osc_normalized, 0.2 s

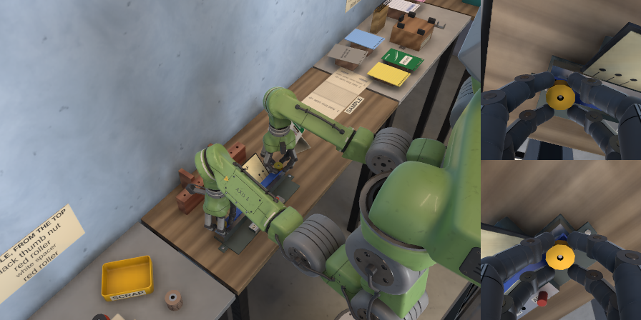R 532 -128 74, 0 0 -100, -64 -77 0, 11, tips 18 -13 147, 18 14 147, -18 14 147, -18 -14 147. L 529 141 72, 0 0 -100, 30 -96 0, 12, tips 18 13 147, 18 -14 147, -18 -14 147, -18 15 147. Base. Camera 20 602 1078, 46 -50 -74, -77 -64 -5

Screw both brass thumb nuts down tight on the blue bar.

[0.001, -0.002, -0.005, 0.001, 0.008, 0.169, 0.90, 0.000, -0.013, 0.000, 0.000, -0.021, 0.001, 0.000, -0.021, 0.000, 0.000, 0.017, 0.000, 0.002, 0.000, 0.000, 0.000, 0.002, 0.168, 0.95, 0.000, -0.010, 0.000, 0.000, 0.008, 0.000, 0.000, 0.024, 0.000, 0.000, -0.018, 0.000, 0.000, 0.000, 0.000]
